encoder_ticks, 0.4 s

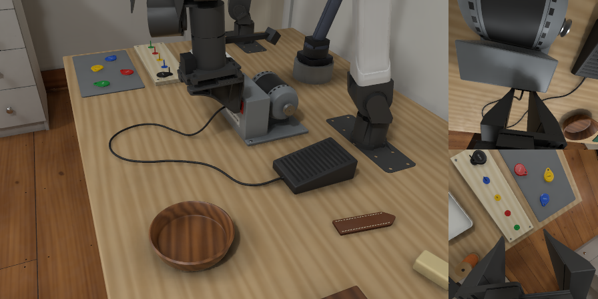R joints -21 -8 119 57 74 89, 352 -318 113, 28 18 -94, 92 -34 21, 75. L joints 21 11 103 68 90 21, 305 188 73, -4 1 -100, 1 100 1, 27. Camera 578 800 439, -31 -75 -58, -93 38 1
1809,1956,3404,2695,2893,3061,75,2288,2178,3224,2816,3069,2284,27

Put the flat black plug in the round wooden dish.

1809,1956,3404,2695,2893,3061,75,2288,2175,3225,2809,3068,2273,17
